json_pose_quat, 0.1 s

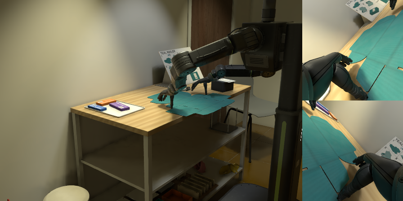R 543 -179 821, 22 8 -97, 91 33 24, 81, tips 13 -11 103, 18 89 104, 3 90 105, -11 90 102, -24 88 86. L 545 182 821, 23 -8 -97, -91 33 -24, 81, tips 13 11 103, 18 -89 104, 3 -90 105, -11 -90 102, -24 -88 86. Base. Camera -521 1587 1339, 62 -73 -27, -76 -64 -1
{"right": {"position": [0.543, -0.179, 0.821], "rotation": [0.070, 0.570, 0.813, 0.097], "gripper": 0.081, "thumb": [0.013, -0.011, 0.103], "index": [0.018, 0.089, 0.104], "middle": [0.003, 0.090, 0.105], "ring": [-0.011, 0.090, 0.102], "little": [-0.024, 0.088, 0.086]}, "left": {"position": [0.545, 0.182, 0.821], "rotation": [0.071, -0.569, 0.814, -0.099], "gripper": 0.081, "thumb": [0.013, 0.011, 0.103], "index": [0.018, -0.089, 0.104], "middle": [0.003, -0.090, 0.105], "ring": [-0.011, -0.090, 0.102], "little": [-0.024, -0.088, 0.086]}, "base": [0.000, 0.000, 0.000]}

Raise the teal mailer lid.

{"right": {"position": [0.537, -0.178, 0.820], "rotation": [0.067, 0.571, 0.812, 0.099], "thumb": [0.014, -0.012, 0.103]}, "left": {"position": [0.540, 0.184, 0.821], "rotation": [0.071, -0.568, 0.814, -0.099], "thumb": [0.013, 0.012, 0.103], "middle": [0.003, -0.089, 0.105]}}
